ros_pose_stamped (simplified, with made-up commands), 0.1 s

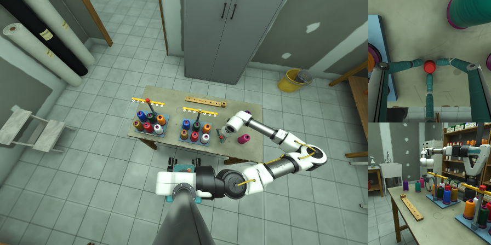R 348 -296 14, 0 0 -100, -65 -76 0, 34, tips 0 -24 199, 20 12 199, -20 12 199. Base. Camera 74 -8 1033, 36 2 -93, 3 -100 -1
pose: {position: {x: 0.3481, y: -0.2959, z: 0.0145}, orientation: {x: 0.937, y: -0.349, z: -0.002, w: 0.001}}
gripper: {position: 0.0340}
thumb: {thumb_x: 0.0000, thumb_y: -0.0235, thumb_z: 0.1990}
index: {index_x: 0.0203, index_y: 0.0120, index_z: 0.1994}
middle: {middle_x: -0.0199, middle_y: 0.0118, middle_z: 0.1992}
base: {forward: 0.0000, left: 0.0000, turn_left: 0.000}

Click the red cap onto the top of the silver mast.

pose: {position: {x: 0.3482, y: -0.2962, z: 0.0126}, orientation: {x: 0.937, y: -0.349, z: -0.002, w: 0.001}}
gripper: {position: 0.0272}
thumb: {thumb_x: 0.0000, thumb_y: -0.0197, thumb_z: 0.1990}
index: {index_x: 0.0164, index_y: 0.0095, index_z: 0.1993}
middle: {middle_x: -0.0160, middle_y: 0.0098, middle_z: 0.1992}
base: {forward: 0.0000, left: 0.0001, turn_left: 0.000}
